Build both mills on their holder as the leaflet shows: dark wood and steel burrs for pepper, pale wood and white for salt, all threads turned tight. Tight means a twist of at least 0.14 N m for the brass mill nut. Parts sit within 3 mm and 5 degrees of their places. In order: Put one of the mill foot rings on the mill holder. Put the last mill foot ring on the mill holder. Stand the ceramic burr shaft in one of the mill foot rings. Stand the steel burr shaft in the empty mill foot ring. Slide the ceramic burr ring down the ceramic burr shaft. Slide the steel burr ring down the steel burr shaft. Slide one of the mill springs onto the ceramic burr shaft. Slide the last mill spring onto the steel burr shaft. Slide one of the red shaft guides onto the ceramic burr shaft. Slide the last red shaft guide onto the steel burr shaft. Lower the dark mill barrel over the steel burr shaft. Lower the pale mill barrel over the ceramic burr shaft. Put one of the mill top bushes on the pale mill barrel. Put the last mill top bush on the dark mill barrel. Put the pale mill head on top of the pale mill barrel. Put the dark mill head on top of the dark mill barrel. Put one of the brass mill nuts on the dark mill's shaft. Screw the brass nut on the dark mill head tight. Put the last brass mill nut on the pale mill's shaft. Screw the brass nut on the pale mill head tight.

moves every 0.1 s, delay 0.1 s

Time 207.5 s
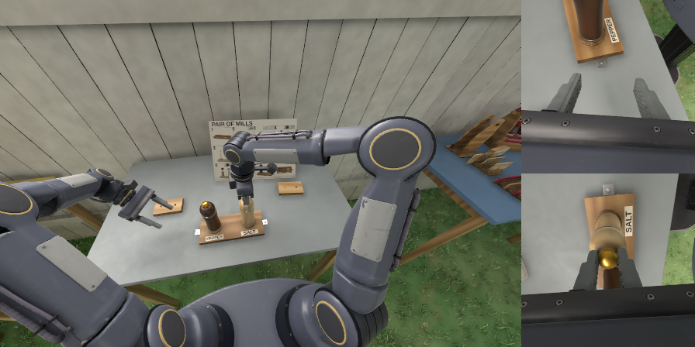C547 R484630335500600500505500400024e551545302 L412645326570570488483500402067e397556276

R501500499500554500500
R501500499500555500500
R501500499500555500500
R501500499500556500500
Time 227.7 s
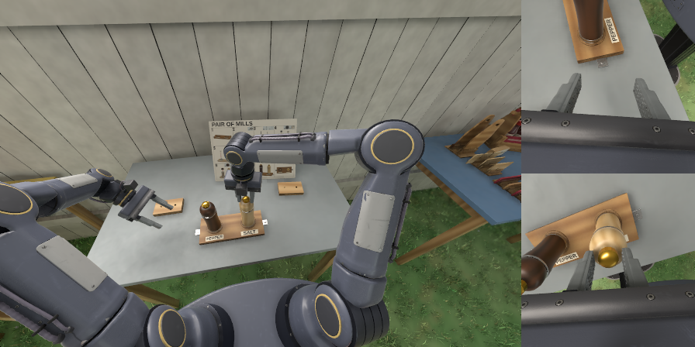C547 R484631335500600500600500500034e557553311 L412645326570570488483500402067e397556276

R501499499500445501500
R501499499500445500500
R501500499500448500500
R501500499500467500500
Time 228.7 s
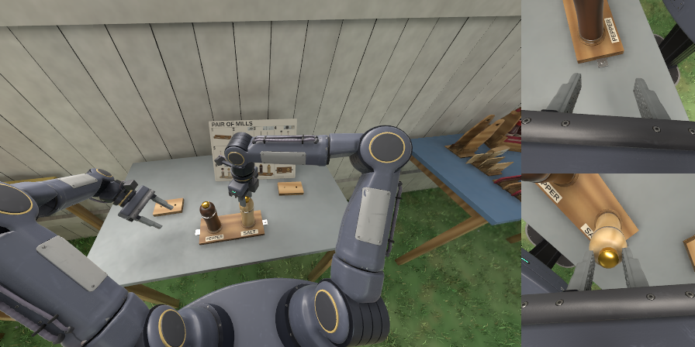C547 R485631335500600500543500590034e560561318 L412645326570570488483500402067e397556276

R500499499
hold
hold
R501499499
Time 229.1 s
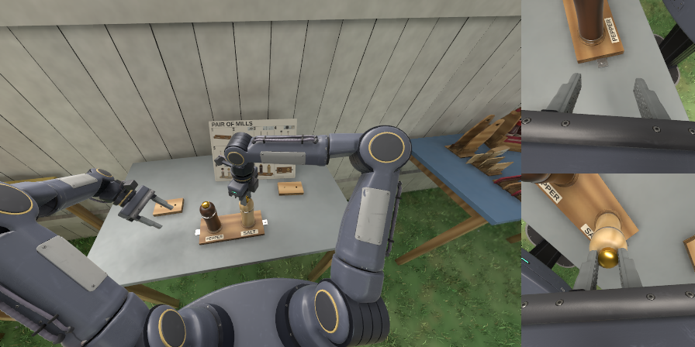C547 R484631335500600500543500590024e560561318 L412645326570570488483500402067e397556276

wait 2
R501499499500523500500
R501499499500547500500e497491492
R501499499500554500500
R501499499500556500500
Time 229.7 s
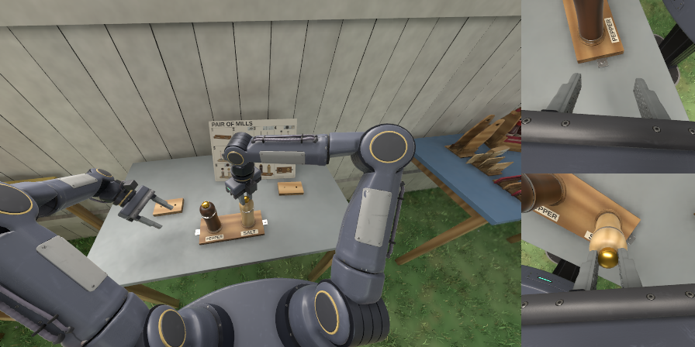C547 R484631335500600500578500563024e559559316 L412645326570570488483500402067e397556276

R501499499501556500500
R501499499501555500500
R501499499500556500500
R501499499500554500500
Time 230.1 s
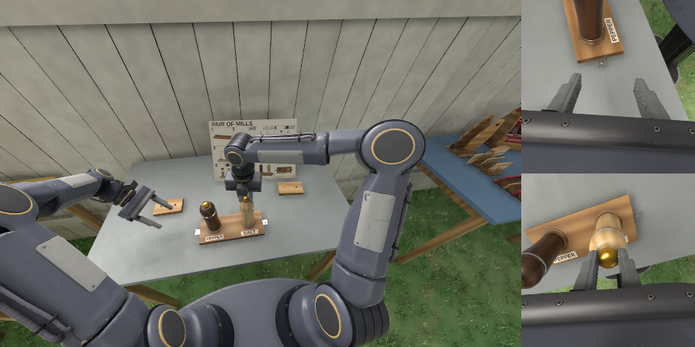C547 R484631335500600500597500474024e556551309 L412645326570570488483500402067e397556276

R501499500500555500500
R501499499500556500500
R501499499500555500500
R501499499500555500500e494494493
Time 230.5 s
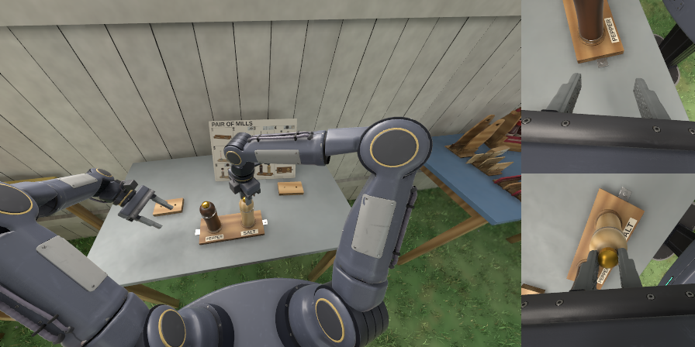C547 R484631335500600500555500416024e553548305 L412645326570570488483500402067e397556276

R501499499500555500500
R501499499500554500500
R501499499500556500500
R501499499500555500500
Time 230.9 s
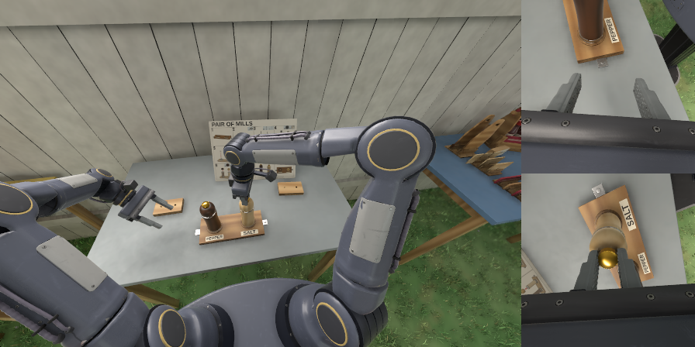C547 R484631335500600501474501404023e550545302 L412645326570570488483500402067e397556276

R501499499500554500500
R501499499500556500500
R501499499500556500500
R501499499500555501500
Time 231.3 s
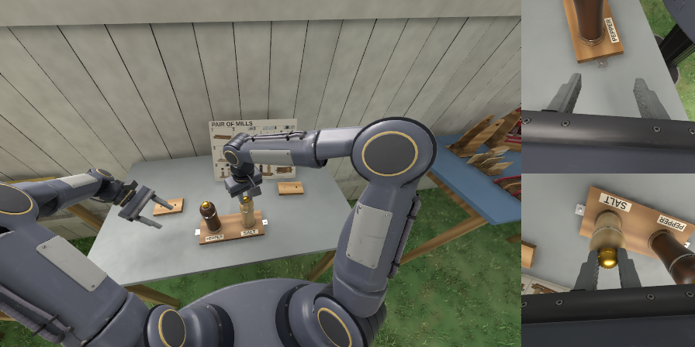C547 R484631335500600501411501454023e546542297 L412645326570570488483500402067e397556276

R501499499500556501500
R501499499500556500500
R501499499500555500500
R501499499500554501500
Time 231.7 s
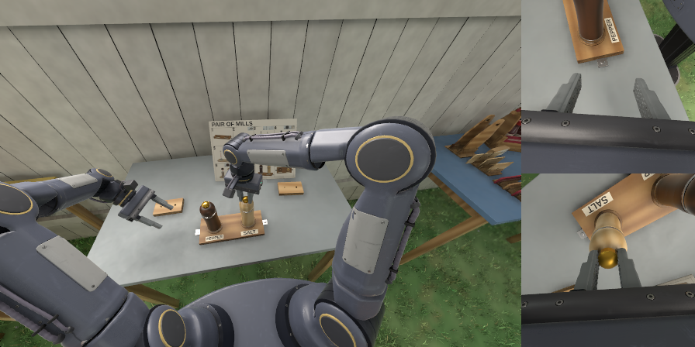C547 R484631335500600500407500536023e542540293 L412645326570570488483500402067e397556276

R501499499500556501500
R501499499500555500500e493498494
R501499499500555500500
R501499499500556500500
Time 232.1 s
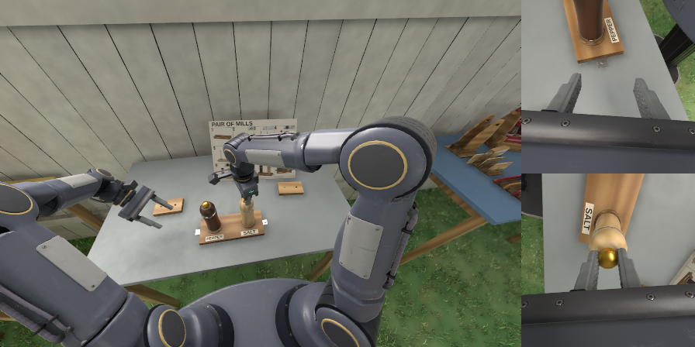C547 R484631335500600500464500593023e539539290 L412645326570570488483500402067e397556276

R501499499500555500500
R501499499501551500511
R501499499501531500500
R501499499500512500500
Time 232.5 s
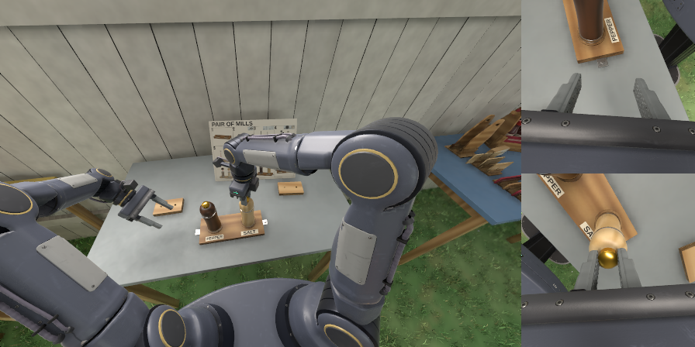C547 R484631335500600500539500592023e535538286 L412645326570570488483500402067e397556276

hold
hold
hold
R501499499500496500500
R501499499500478500500
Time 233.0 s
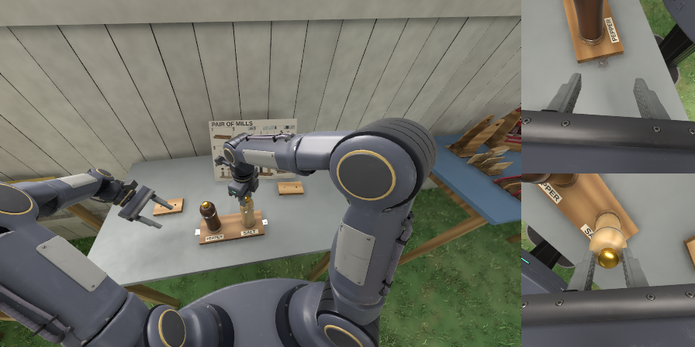C547 R484631335500600500543500590034e534538286 L412645326570570488483500402067e397556276

R502500500500459500500
R502500500500450500500
R501499499500448501500
R501499499500448501500
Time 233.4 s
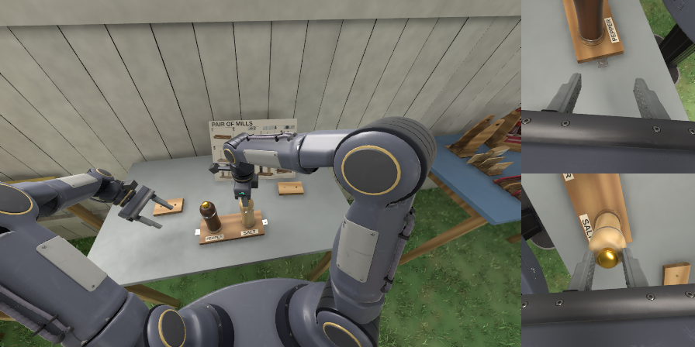C547 R485631335500600500493500600034e537538288 L412645326570570488483500402067e397556276

R501499499500448500500
R501499499500448500500
R501500499500452500500
R501500499500471500500
